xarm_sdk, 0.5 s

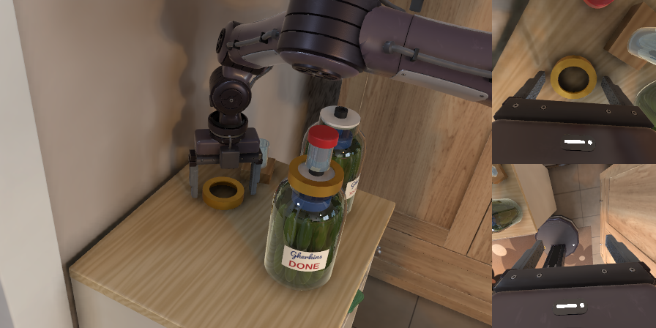R 392 -219 336, 1 -2 -100, 0 -100 2, 110. L 583 175 20, 0 0 -100, -75 -66 0, 100. Base. Camera 194 825 609, 39 -72 -57, -85 -52 8
right.set_servo_cartesian([391.7, -219.4, 336.2, 179.1, -0.5, 0.0])
right.set_gripper_position(850)
left.set_servo_cartesian([582.9, 174.9, 19.8, 179.8, 0.0, -48.5])
left.set_gripper_position(776)
base.move(0.0, 0.0, 0.0)

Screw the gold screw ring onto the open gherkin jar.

right.set_servo_cartesian([391.4, -219.5, 336.2, 179.1, -0.5, 0.0])
left.set_servo_cartesian([582.5, 175.0, 15.0, 180.2, 0.1, -48.6])
left.set_gripper_position(467)
base.move(-0.1, -0.1, 0.0)
